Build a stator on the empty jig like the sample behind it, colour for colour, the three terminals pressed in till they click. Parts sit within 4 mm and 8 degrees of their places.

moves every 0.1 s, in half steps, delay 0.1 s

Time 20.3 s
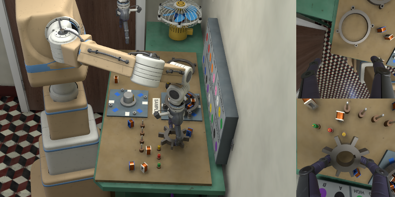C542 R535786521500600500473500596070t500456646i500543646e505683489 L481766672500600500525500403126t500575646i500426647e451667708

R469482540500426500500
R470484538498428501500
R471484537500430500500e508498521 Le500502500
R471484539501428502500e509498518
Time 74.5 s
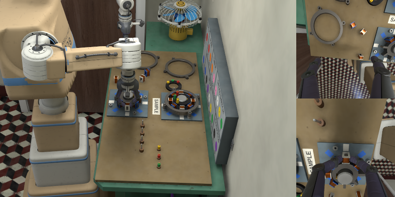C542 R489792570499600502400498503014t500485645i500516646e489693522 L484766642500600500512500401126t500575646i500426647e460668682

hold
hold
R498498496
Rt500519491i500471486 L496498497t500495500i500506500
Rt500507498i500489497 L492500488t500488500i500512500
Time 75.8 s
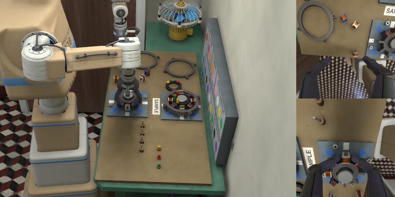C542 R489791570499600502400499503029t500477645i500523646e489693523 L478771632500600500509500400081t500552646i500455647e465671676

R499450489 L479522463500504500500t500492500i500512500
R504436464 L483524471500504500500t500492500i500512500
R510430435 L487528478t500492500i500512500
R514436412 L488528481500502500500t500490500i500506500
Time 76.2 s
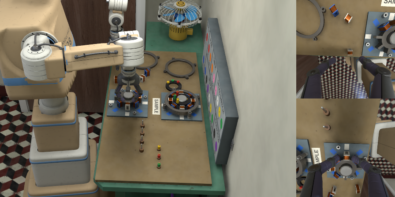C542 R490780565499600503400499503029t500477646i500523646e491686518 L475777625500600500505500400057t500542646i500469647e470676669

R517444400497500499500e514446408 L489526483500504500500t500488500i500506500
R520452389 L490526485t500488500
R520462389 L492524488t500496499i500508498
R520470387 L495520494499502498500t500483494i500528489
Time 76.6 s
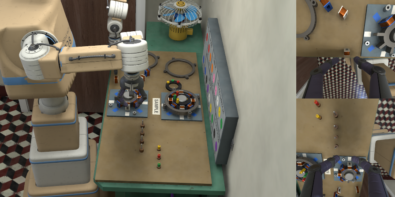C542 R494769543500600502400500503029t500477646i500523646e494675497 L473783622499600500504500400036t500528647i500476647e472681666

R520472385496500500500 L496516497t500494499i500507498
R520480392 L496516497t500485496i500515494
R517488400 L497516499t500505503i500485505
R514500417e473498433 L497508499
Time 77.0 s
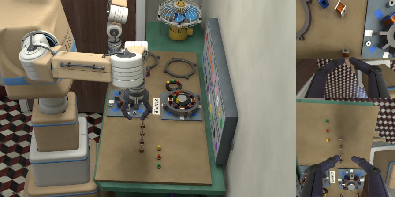C542 R499764519500600501400500503029t500477646i500523646e490671474 L472788621500600500503500400005t500515643i500493641e472685665

R511508436e479502454
R504506464e489502479 L498498501
hold
hold
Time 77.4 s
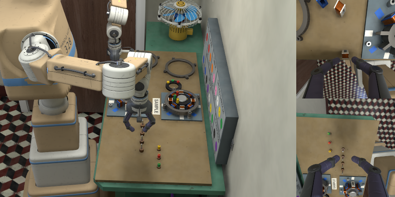C542 R501766507500600501400500503029t500477646i500523646e485671462 L472789621500600500503500400029t500523646i500478646e472686665

hold
hold
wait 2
R497498504 L496498500
hold
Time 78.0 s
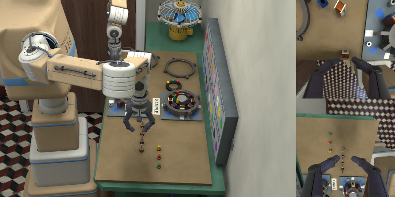C542 R501766507500600500400500503029t500477646i500523646e485671463 L472789621500600500503500400029t500524646i500478646e472687665

R497496504
hold
hold
L497520499
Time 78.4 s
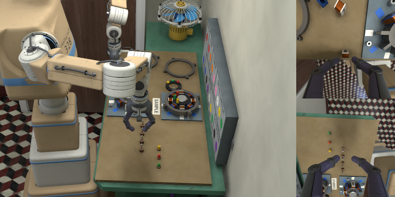C542 R501766508500600500400500503029t500477646i500523646e486671463 L472789621500600500503500400029t500524646i500478646e472687665

L497540499500502500500
L497528499
L498508501
hold
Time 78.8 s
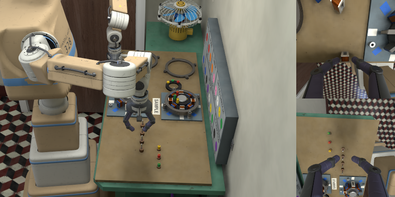C542 R501766508500600500400500503029t500477646i500523646e486671463 L472794621500600500502500400029t500524646i500478646e472691664

hold
Lt500494500i500504500
hold
Lt500494500i500505500
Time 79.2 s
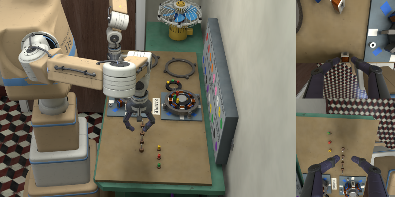C542 R501766508500600500400500503029t500477646i500523646e486671463 L472795621500600500502500400025t500520646i500479646e472691664

Lt500494500i500504500
Lt500494500i500505500
Lt500495497i500508497
Lt500486493i500523490
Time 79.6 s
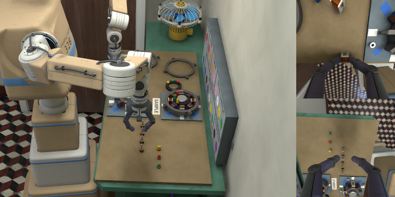C542 R501766508500600500400500503029t500477646i500523646e486671463 L472795621500600500502500400018t500516647i500481647e472691664

Lt500477487i500535480
L497494499t500475487i500536479
L496476491t500475487i500536479e506480486
L495458476
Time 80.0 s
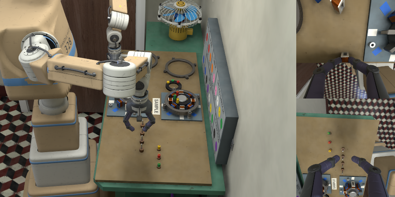C542 R501766508500600500400500503029t500477646i500523646e486671463 L472794621500600500502500400014t500514645i500483646e472691664

R497498499 L492450444500502500500
L489452411501504502500
L486462388501504502500
L486478382500504500500
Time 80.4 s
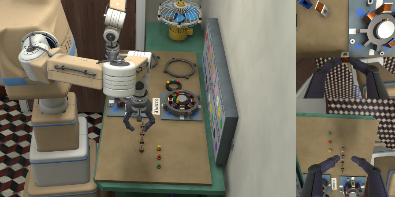C542 R501766508500600500400500503029t500477646i500523646e486671463 L471784606500600500500500400014t500514645i500483646e476685653

L485504398500504500500
L486524420
L492538453
L496540482499502498500
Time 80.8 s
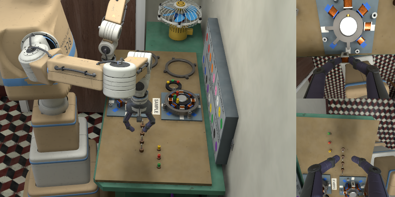C542 R501766508500600500400500503029t500477646i500523646e486671463 L468786585499600501498501400014t500514645i500483646e478688630

L498524496
hold
hold
hold
L503500501501500497500
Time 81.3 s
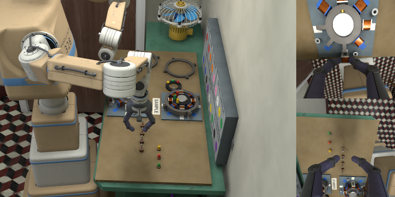C542 R501766508500600500400500503029t500477646i500523646e486671463 L468791584500600500497500400014t500514645i500483646e477692627

L507502501502500495500
L509500500
L513498500
L516498501
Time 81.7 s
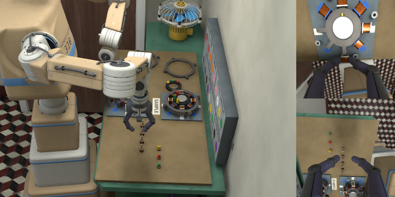C542 R501766508500600500400500503029t500477646i500523646e486671463 L470792583502600501497501400014t500514645i500483646e477692626

L521498501
L519498502
L514498502
L505498502
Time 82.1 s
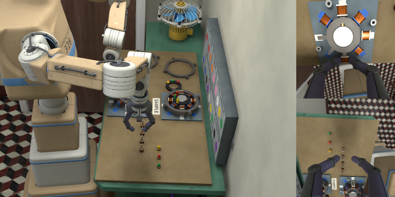C542 R501766508500600500400500503029t500477646i500523646e486671463 L474792583502600501497501400014t500514645i500483646e477692626

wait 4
L497498504
hold
hold
hold
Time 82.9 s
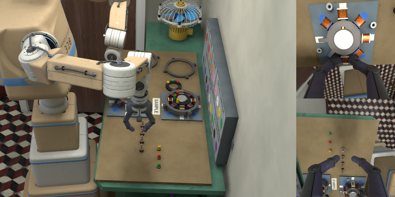C542 R501766508500600500400500503029t500477646i500523646e486671463 L475792583502600501497501400014t500514645i500483646e477692627

Lt500487495i500520492
Lt500501500i500501500
Lt500502500i500498500
Lt500504500i500496500
Lt500506500i500495500
Lt500506500i500495500
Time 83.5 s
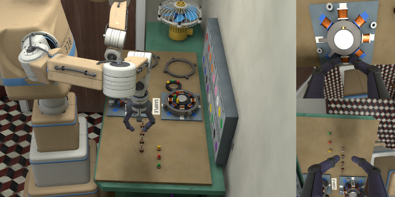C542 R501766508500600500400500503029t500477646i500523646e486671463 L475792583502600501497501400022t500518646i500480646e477692627

Li500498500
hold
L500484504
L503462510500496500500
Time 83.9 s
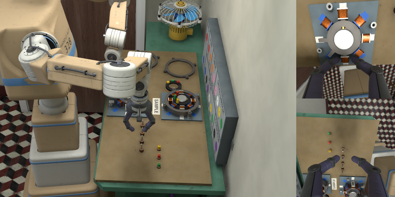C542 R501766508500600500400500503029t500477646i500523646e486671463 L475792584502600501497501400030t500523646i500477646e477692627

L517452529500490500500
L537458560500482500500
L551468584499472503500
L560478597499466503500
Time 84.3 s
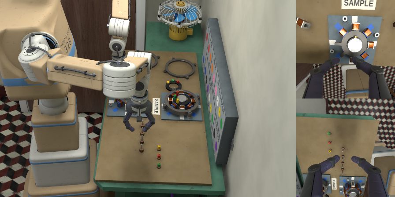C542 R501766508500600500400500503029t500477646i500523646e486671463 L481783593502600501508501400030t500523646i500477646e478685634

L562490601500464500500e492484578
L563498603500462500500
L563502598498462501500
L560508597498466501500
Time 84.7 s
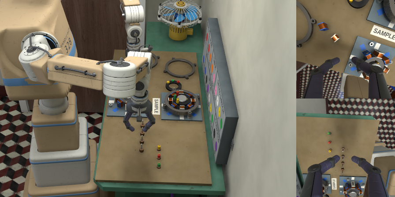C542 R501766508500600500400500503029t500477646i500523646e486671463 L496781614500600501535501406030t500523646i500477646e476682653

L554512589500470500500
L544516574500476500500
L535522556499482498500
L522526536501490497500
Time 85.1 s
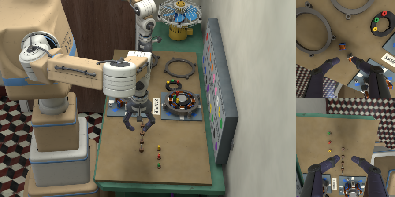C542 R501766508500600500400500503029t500477646i500523646e486671463 L507785632499600500554500416030t500523646i500477646e473684662

L509520518502496499500
L501508506
hold
hold
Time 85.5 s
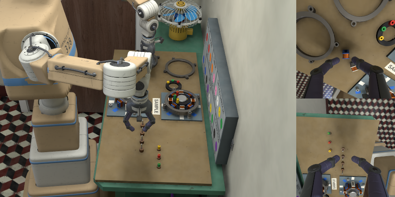C542 R501766508500600500400500503029t500477646i500523646e486671463 L510789636499600500557500418030t500523646i500477646e473687662

hold
hold
hold
L496496497
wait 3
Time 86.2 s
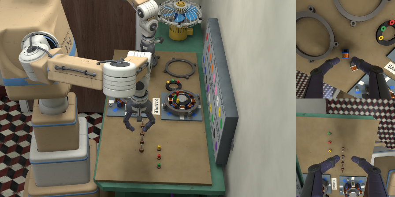C542 R501766508500600500400500503029t500477646i500523646e486671463 L510789636499600500557500418030t500523646i500477646e473687662

L497520499
L497540499
L496530502
hold
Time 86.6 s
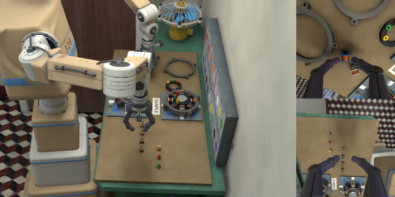C542 R501766508500600500400500503029t500477646i500523646e486671463 L510794635499600500557501418030t500523646i500477646e474690660

hold
hold
Lt500496500i500504500
hold
Lt500496500i500504500
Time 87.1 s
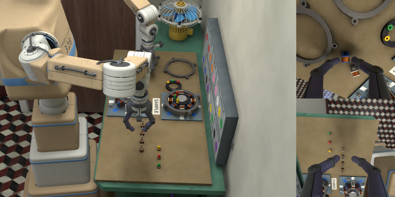C542 R501766508500600500400500503029t500477646i500523646e486671463 L510795636499600500557500418028t500522646i500478646e474691660

Lt500496500i500504500
Lt500496500i500504500
Lt500496500i500504500
Lt500496499i500507498
Lt500486494i500521491
Lt500477488i500533481
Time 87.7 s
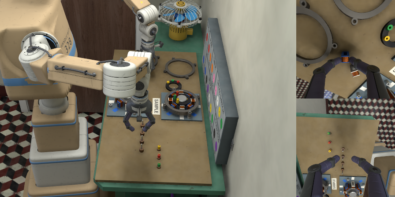C542 R501766508500600500400500503029t500477646i500523646e486671463 L510794636499600500557500418018t500517646i500483647e474691660

Lt500475487i500535479
L497494499499502498500t500475487i500536479
L495474498499508498500
L491450496500518500500
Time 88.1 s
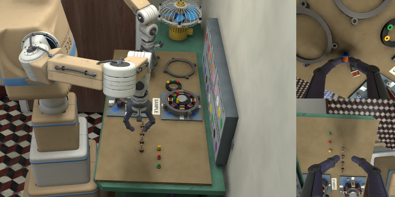C542 R501766508500600500400500503029t500477646i500523646e486671463 L510794636500600500556500417014t500515645i500484646e473691661

L475432477500538500500
L456426457500556500500
L441444440500566500500
L434468430501570502500
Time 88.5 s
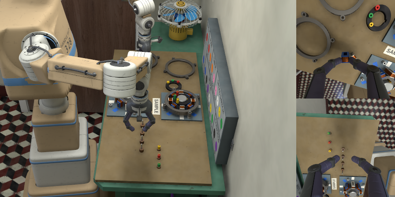C542 R501766508500600500400500503029t500477646i500523646e486671463 L505781630501600500531500405014t500515645i500484646e473681663

L430488428501574502500e513480460
L431502429501574502500e515492450
L428514429500576500500e516504443
L428524429498574501500
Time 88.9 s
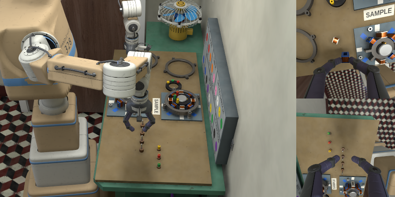C542 R501766508500600500400500503029t500477646i500523646e486671463 L490778615500600501477501403014t500515645i500484646e475676656

L436534434498562501500
L445542445500552500500
L465542466500534500500
L481538485498518501500
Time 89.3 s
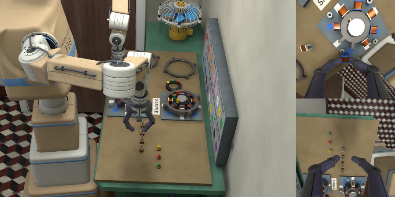C542 R501766508500600500400500503029t500477646i500523646e486671463 L477786601501600500434501425014t500515645i500484646e478681642

L492520497498508501500
hold
L498498501
L498498501
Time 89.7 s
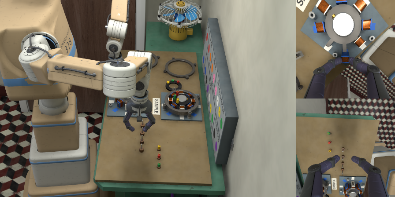C542 R501766508500600500400500503029t500477646i500523646e486671463 L474791598500600500427500432014t500515645i500484646e478686639

hold
L502498499499498498500
L505498493
L506498490499498498500
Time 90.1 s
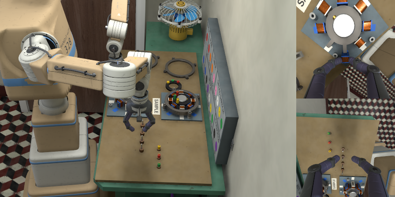C542 R501766508500600500400500503029t500477646i500523646e486671463 L475792598501600500428500431014t500515645i500484646e478686639

L508498489
L512496487
L513496487
L512498487
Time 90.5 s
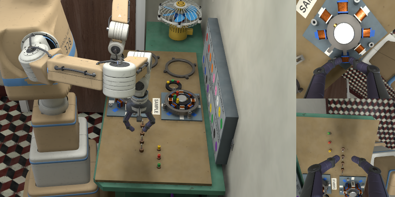C542 R501766508500600500400500503029t500477646i500523646e486671463 L478791595501600499428500430014t500515645i500484646e478686636

L508498489
hold
hold
hold
hold
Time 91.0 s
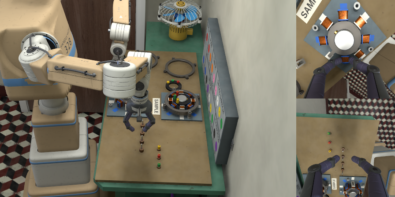C542 R501766508500600500400500503029t500477646i500523646e486671463 L479792593501600499428500430014t500515645i500484646e478686634

hold
L499498503
hold
L497498504
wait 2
Lt500481491i500528486
Lt500493498i500510497
Lt500501500i500499500
Lt500503500i500497500
Lt500504500i500496500
hold
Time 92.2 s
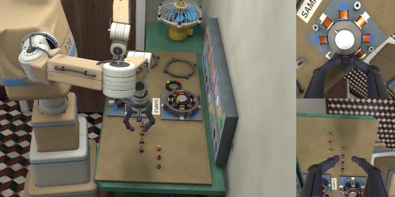C542 R501766508500600500400500503029t500477646i500523646e486671463 L480791593501600499428500430019t500518646i500482646e478686635

Lt500502500
Lt500502500i500498500
L499494503500498500500t500503500
L504476507500490500500i500498500
L508460516500478500500
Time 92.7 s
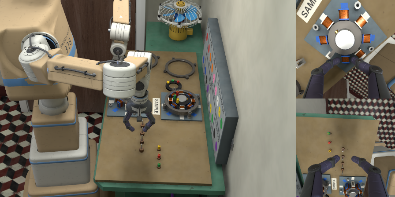C542 R501766508500600500400500503029t500477646i500523646e486671463 L480791593501600499429500430027t500522646i500478646e478686635

L521464532500456500500
L530476543500440500500
L531486545500434500500
L531490545500430500500
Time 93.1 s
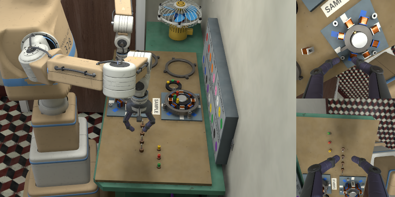C542 R501766508500600500400500503029t500477646i500523646e486671463 L484785599501600500453500412030t500523646i500477646e478682642

L530494543500430500500
L530494541500430500500
L529496539500430500500
L527498540500432500500
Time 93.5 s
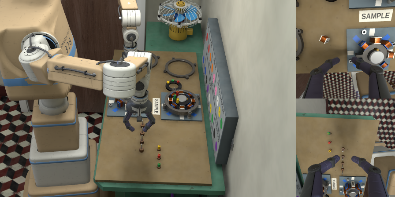C542 R501766508500600500400500503029t500477646i500523646e486671463 L492783608501600500505500400030t500523646i500477646e477683650

L527500540500432500500
L530502541500430500500
L534504546500430500500
L531510545500436500500
